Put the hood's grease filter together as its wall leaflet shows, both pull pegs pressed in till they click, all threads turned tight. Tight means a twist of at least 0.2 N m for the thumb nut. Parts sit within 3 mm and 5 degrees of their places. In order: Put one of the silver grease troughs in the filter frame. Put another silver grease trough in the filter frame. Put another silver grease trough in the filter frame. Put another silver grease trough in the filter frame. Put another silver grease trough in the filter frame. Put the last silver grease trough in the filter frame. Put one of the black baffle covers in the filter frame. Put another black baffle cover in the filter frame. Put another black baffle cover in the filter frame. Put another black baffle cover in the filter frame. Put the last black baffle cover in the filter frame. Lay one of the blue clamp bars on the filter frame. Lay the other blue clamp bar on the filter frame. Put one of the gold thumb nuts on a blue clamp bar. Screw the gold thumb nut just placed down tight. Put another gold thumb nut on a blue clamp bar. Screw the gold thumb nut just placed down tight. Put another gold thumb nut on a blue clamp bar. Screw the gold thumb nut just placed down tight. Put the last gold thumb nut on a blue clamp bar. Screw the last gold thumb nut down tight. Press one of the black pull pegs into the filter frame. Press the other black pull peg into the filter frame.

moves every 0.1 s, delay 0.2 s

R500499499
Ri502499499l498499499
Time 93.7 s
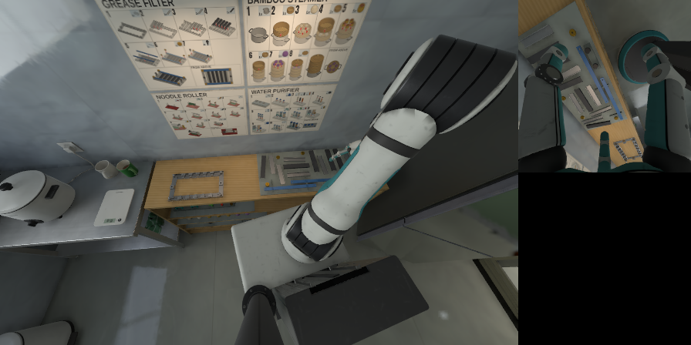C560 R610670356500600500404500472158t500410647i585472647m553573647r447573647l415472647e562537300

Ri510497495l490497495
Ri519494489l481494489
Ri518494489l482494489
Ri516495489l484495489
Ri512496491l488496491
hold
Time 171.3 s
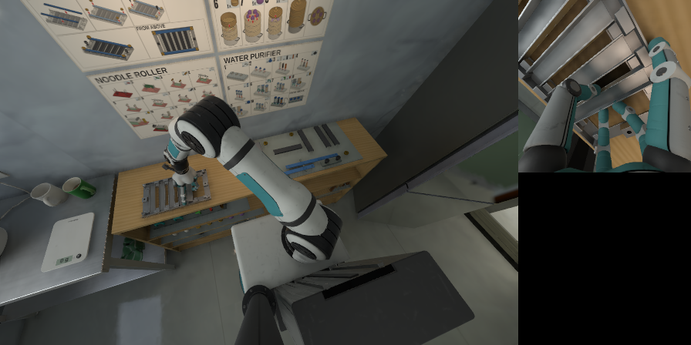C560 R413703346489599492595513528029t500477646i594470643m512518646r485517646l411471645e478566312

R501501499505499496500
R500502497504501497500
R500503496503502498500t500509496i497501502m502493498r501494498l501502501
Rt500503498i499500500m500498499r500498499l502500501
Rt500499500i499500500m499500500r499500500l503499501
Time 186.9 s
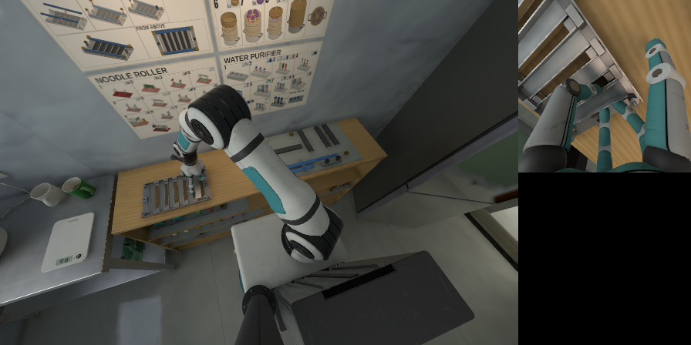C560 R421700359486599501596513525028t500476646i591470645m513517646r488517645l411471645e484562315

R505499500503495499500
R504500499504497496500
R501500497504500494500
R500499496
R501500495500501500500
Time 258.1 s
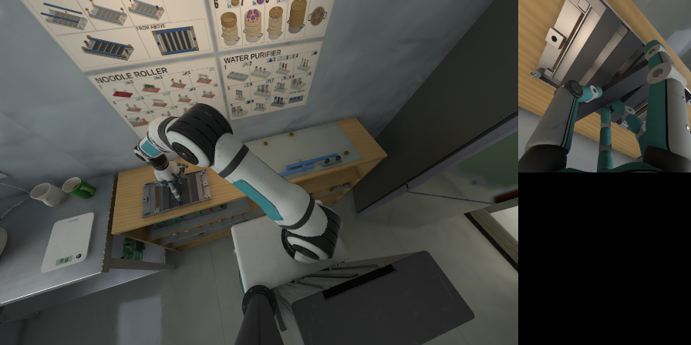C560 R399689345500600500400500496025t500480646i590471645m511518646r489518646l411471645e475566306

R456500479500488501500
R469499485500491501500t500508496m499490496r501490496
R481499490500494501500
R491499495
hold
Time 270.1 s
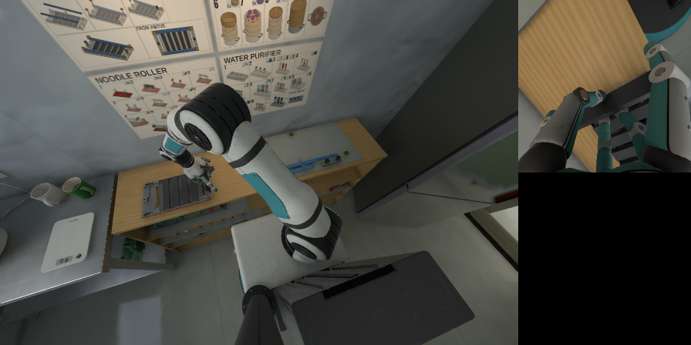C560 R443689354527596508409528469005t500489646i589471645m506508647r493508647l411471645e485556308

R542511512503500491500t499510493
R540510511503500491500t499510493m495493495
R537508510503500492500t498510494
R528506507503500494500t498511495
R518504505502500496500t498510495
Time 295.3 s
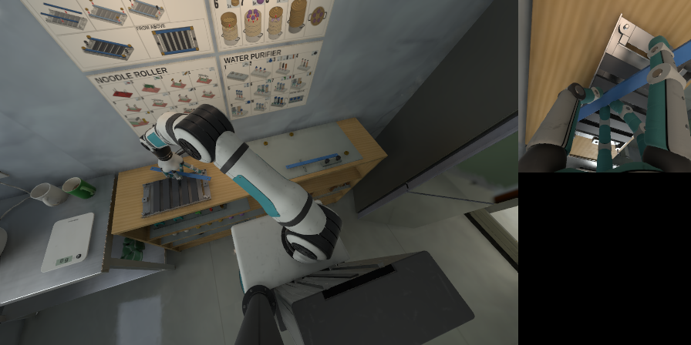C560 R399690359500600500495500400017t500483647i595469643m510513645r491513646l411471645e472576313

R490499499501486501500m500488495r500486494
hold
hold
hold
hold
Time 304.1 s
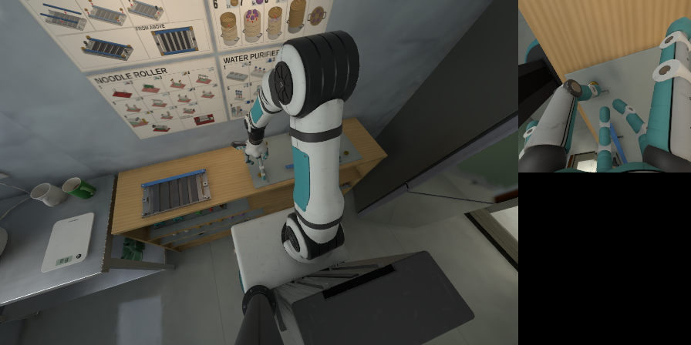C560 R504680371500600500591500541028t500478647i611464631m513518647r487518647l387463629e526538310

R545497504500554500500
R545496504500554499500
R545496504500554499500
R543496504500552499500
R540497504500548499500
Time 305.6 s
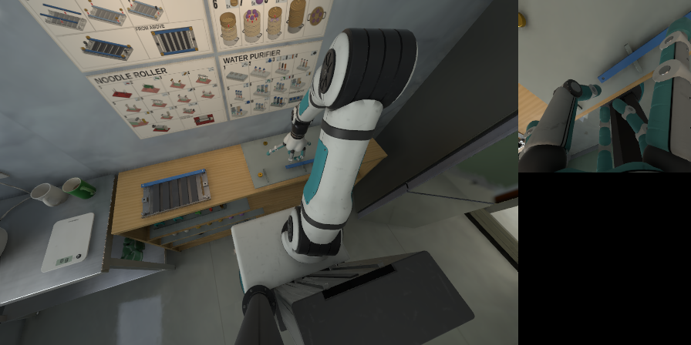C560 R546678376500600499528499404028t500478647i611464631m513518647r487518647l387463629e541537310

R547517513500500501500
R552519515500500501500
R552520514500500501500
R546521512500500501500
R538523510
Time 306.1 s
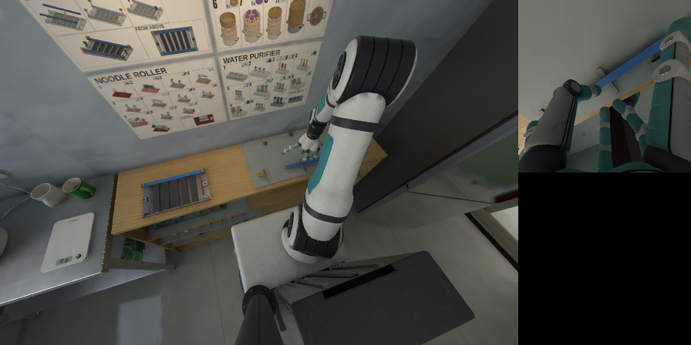C560 R569687382497600499528500404028t500478647i611464631m513518647r487518647l387463629e552545321

R523526506501500500500
R509526502
R502521499
R500515499
R499510499
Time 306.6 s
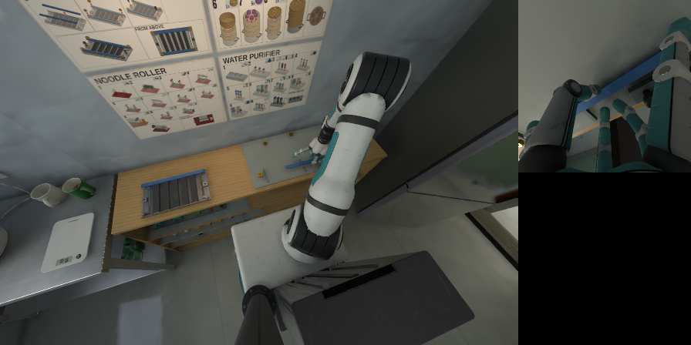C560 R580699385496600499528500404028t500478647i611464631m513518647r487518647l387463629e560554329

R499505499
R499502499
hold
R500500499
hold
Rt500502500i502499498m499498500r501498500
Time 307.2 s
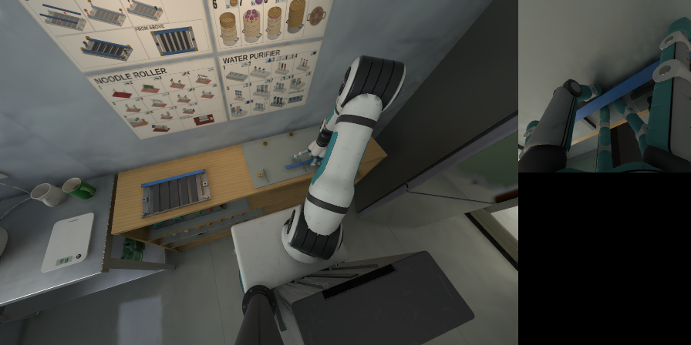C560 R580703386497600499528500404028t500478647i611464631m512517647r487518647l387463629e561557332

Rt500505500m497496500r503495500
Rt500505500
Rt500505500m497495500r503495500
Rt500500499m496494499r501499499
Rt500500499m496494499
Rt500506497m497496497r503495497l500500501
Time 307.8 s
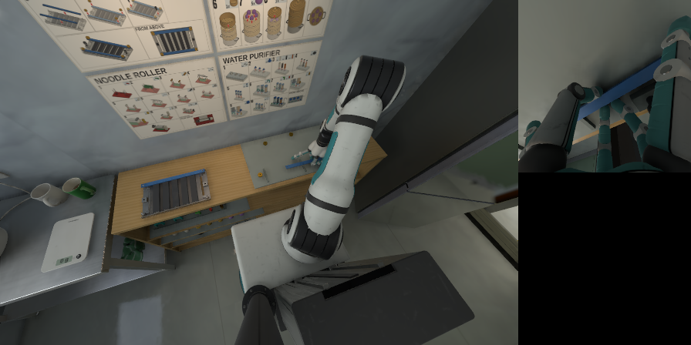C560 R580703386497600499528500404021t500481647i611464631m511515648r490515647l387463629e561556332

Rt500513494i499501501m495492494r506491495l503501503
Rt500518491i495502504m492488491r508487493l506502505
Rt500517491i493502506m492487492r507487493l506502505
Ri494502505l506502505
Ri496501503l506502505
Ri497501502m494487493r505486493l506502505
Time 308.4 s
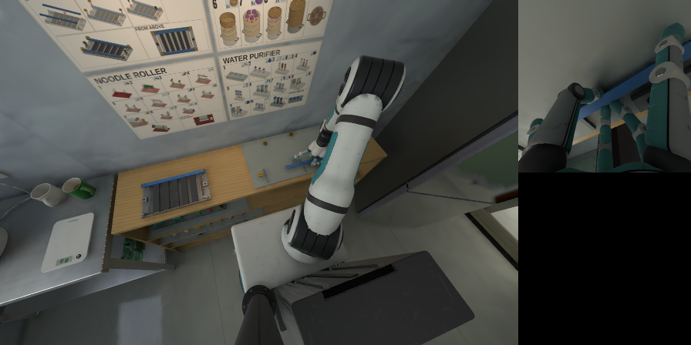C560 R580703386497600499528500404016t500483646i605466636m509514646r492514646l392465633e561557332

Ri497501502l506502504
Rl506502504
Ri497501502l506502504
R499498499i497501502m495487493r504486493l507502504
R499497499
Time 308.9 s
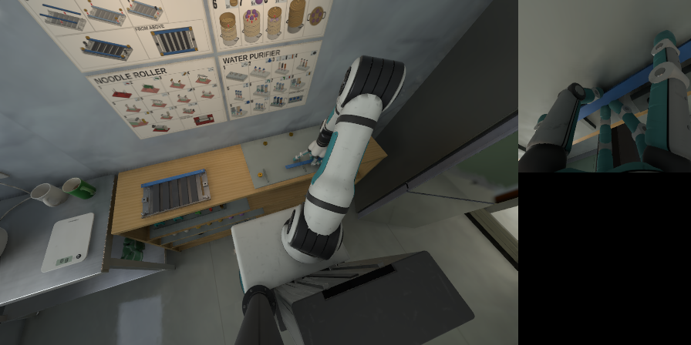C560 R580703385497600499528500404016t500483646i600468640m508513646r492513646l401468640e561557332

R500493499
R500489499i498500501m496487492l504501502
R500482499
R499476499
R495472497500495500500t500517490i499501501m497487493r504486492l502501501
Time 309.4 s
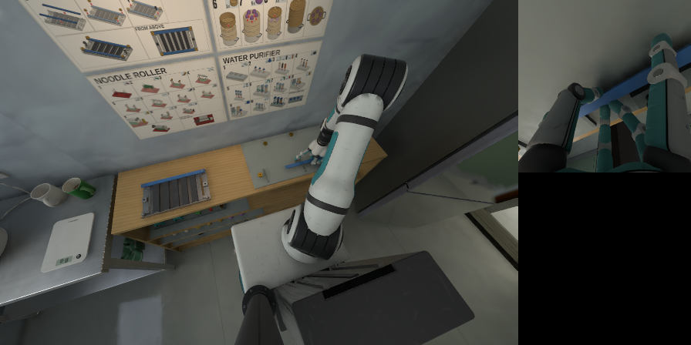C560 R580700385497600499528500404016t500482647i597468642m508513646r492513647l408470644e560554329

R489472495500488500500
R478477491500477500500
R468484487501467500500i501500499m497488494r503486493
R457492484501458501500
R451498481502451501500
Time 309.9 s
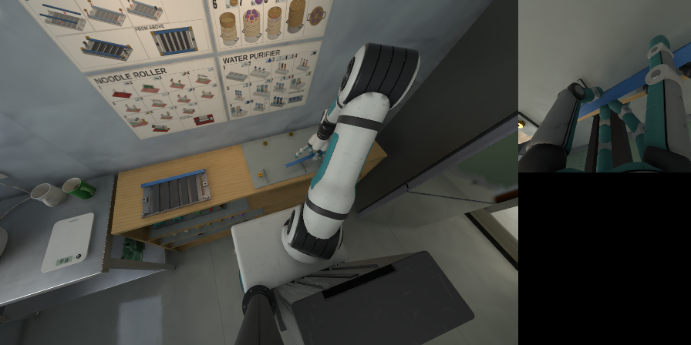C560 R573687383497600499551501414016t500482647i596469643m508513646r492512646l411471645e553545321

R449500480502448501500i498500501
R449500479502448501500
R448501479501447501500
R448501480501447500500
R449501480501447501500t500518490i499501500m498487494r502486493
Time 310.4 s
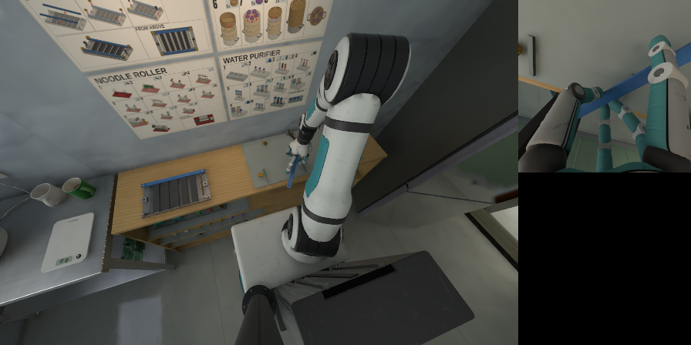C560 R549686374497600499598503479016t500482647i595469643m508513646r491512646l411471645e543541316

R449500480501448501500
R449500480501448501500i499501501
R449500480501447501500i497501501
R449501480501447501500
R448501480501447501500t500518489i499500500m498487494r502486493
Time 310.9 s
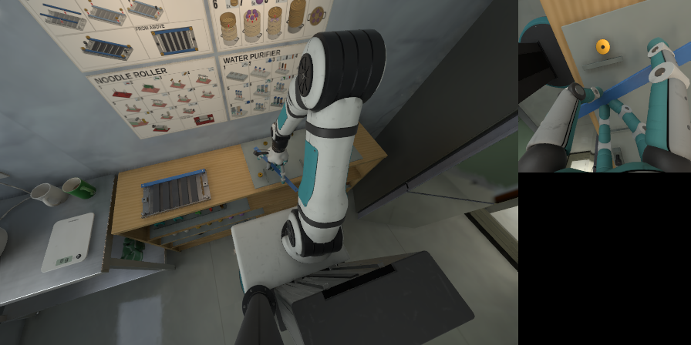C560 R521687364499600499571502570016t500482647i593470643m509513646r491512646l411471645e531538311

R448501480501447501500i498500501
R449501480500448501500
R449501480500448501500
R449500481500447501500
R449500481500447501500
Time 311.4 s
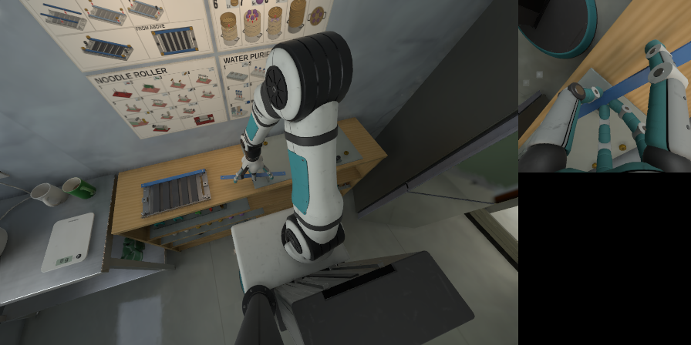C560 R493688354499600500480500598016t500482647i590471645m509513646r491512646l411471645e518538308

R449501480500447501500
R449501480500447501500m499487494r501485493
R448500481500447501500
R448500481500448501500
R449500480500448501500
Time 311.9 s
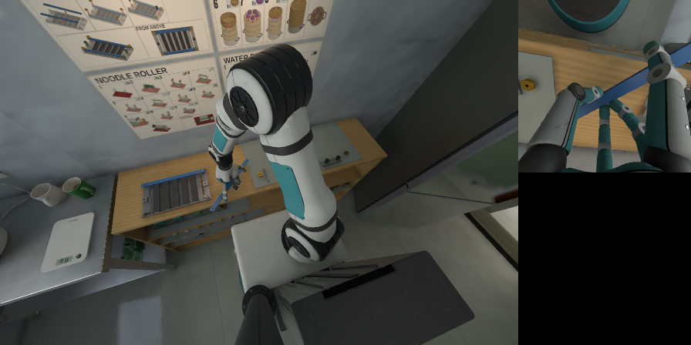C560 R462689343500600500404500528016t500482647i589471646m509512646r491512646l411471645e502542304

R450500480500447501500
R450500481500447501500
R449501481500447501500
R449500480500447501500
R450500480500447501500t500519489m500487494
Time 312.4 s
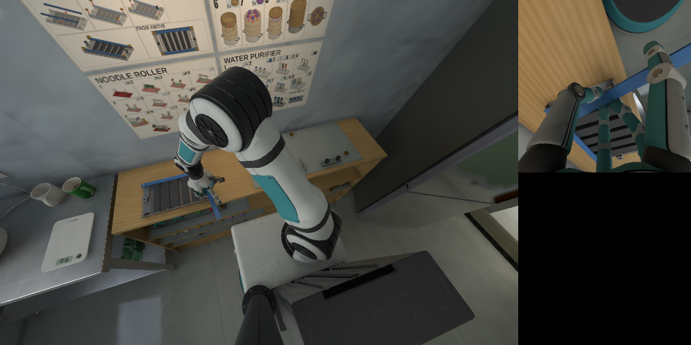C560 R434690333500600500424500435016t500482647i589471646m509512646r490512646l411471645e488549300

R451500480500449501500
R456500482500454501500
R463500485500461501500
R474499490500472501500
R484499494500482500500
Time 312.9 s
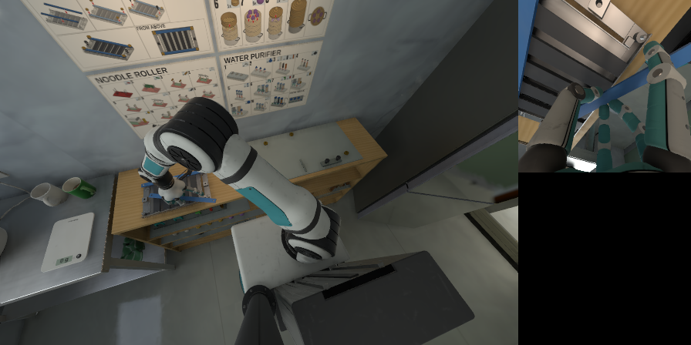C560 R410690324500600500498500400016t500482647i589471646m509512646r490512646l411471645e478557296

R493498497
R499499498500498501500
hold
hold
R501504501t499520488m501487494r501486493
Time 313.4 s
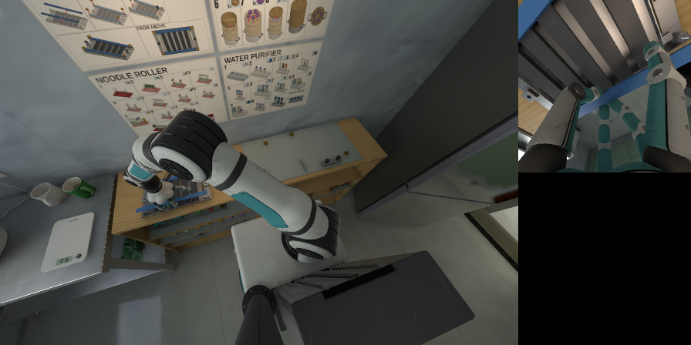C560 R402691321500600500528500404016t500482647i589471646m509512646r490512646l411471645e474560295

R501510502
R501514502
R501514501
R502511500
R501505500
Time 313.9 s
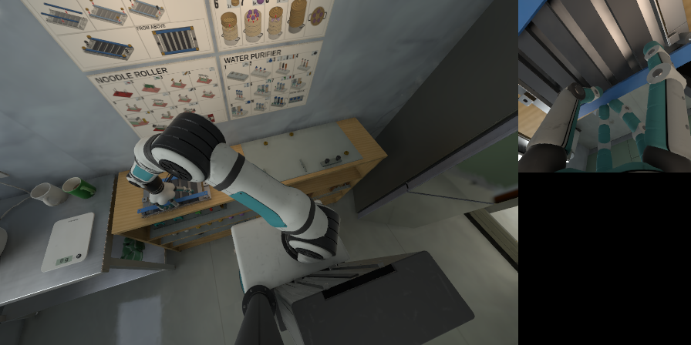C560 R402696322500600500528500404016t500482647i589471646m509512646r490512646l411471645e472564296

R501502499
hold
R502502498t499520488m501488495r500487494
R503502498
R502502498
R502502497
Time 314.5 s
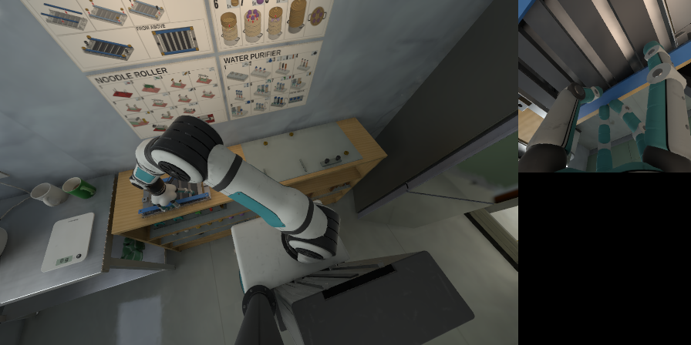C560 R401698322500600500528500404016t500482647i589471646m509512646r491512646l411471645e471564296

hold
R503502497
R502501497
hold
R502498498
hold
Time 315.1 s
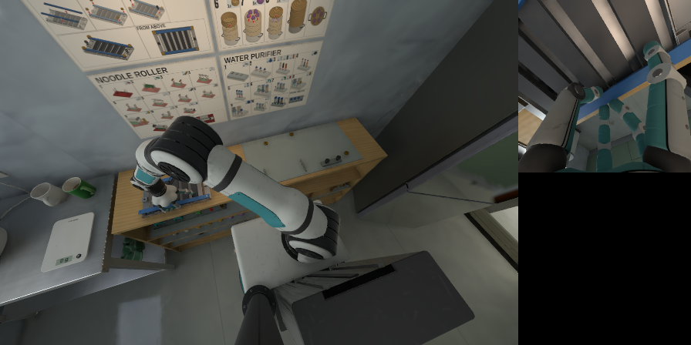C560 R402699321500600500528500404016t500482647i589471646m510512646r491512646l411471645e471564296

R501499499
R500499501
R500500501
R501500501
hold
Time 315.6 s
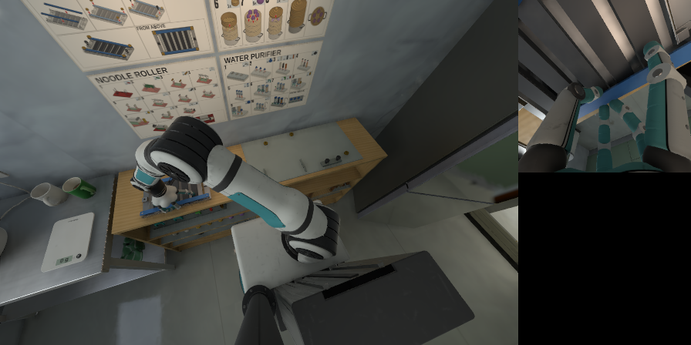C560 R402699321500600500528500404017t500482647i589471646m510512646r491512646l411471645e471564296

Rt499521487m501488495r499487495
hold
hold
R501500500
R501501500
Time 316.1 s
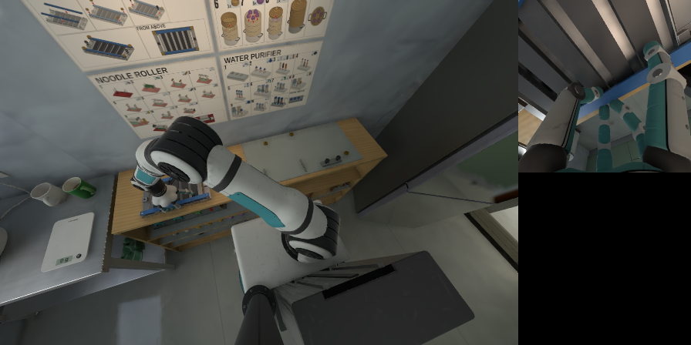C560 R402699322500600500528500404017t500482647i589471646m510513646r490513647l411471645e471565296

R501501500
R501501500t500515491m500490496r500489495
Rt500505498m500496499r500496499
Rt500499501m500499500r499500500
Rm501500500
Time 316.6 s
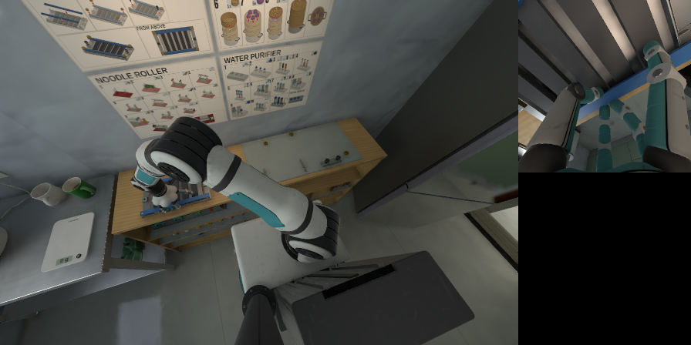C560 R402700322500600500528500404017t500483646i589471646m510514647r490514647l411471645e471565297

Rt500498500m501499499r499499499
Rt500497500m502499499r499499499
Rt500495500m503501499r497501499
Rt500493501i508497496m504503499r495504499l492497496
Rt500492501i513496492m504504499r495504499l487496492
Rt500492502i518494488m502503500r498503500l485495491
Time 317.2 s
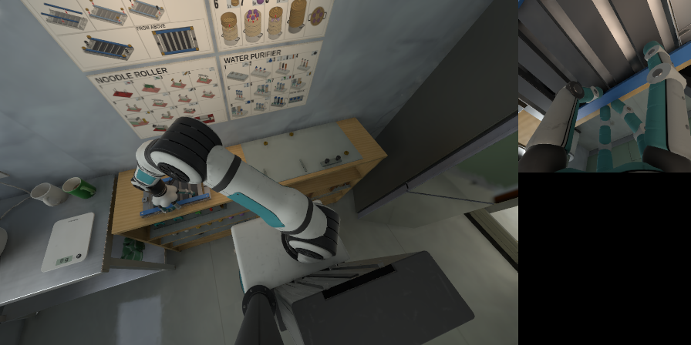C560 R402700322500600500528500404023t500481645i589471645m512516647r489516647l411471645e471565296

Rt500493502i515495489l487496491
R501496499i510497492l489497491
R502491500t500495502i507498495m499500500r501499500l495498495
R504482501500499500500t500500501
R509475505t500504500i503499498l496499497
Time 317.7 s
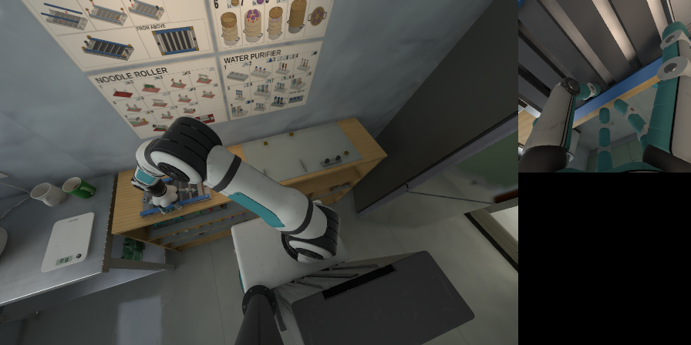C560 R402699322500600500528500404034t500474647i608465633m514519646r486519646l393465634e471565296

R520475514500497500500t500505499
R532481524500495500500
R542488531500493500500l496499496
R548493536500492500500l496499496
R550495538500492500500
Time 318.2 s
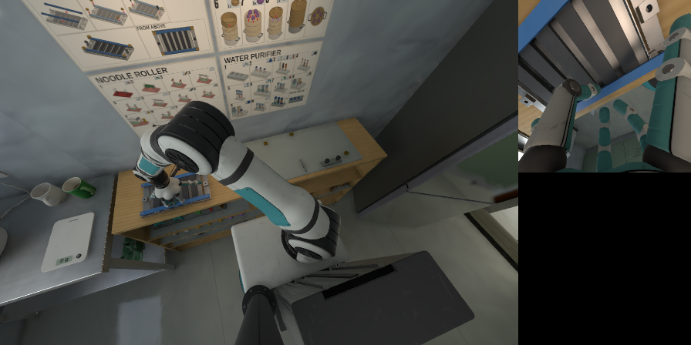C560 R412688329499600500533500406030t500476647i612463630m513519646r486518646l391465633e481554299

R550495537501492499500l498499498
R549495536501492499500
R546495534500493499500
R536496526500495500500l496499496
R524498517501497500500
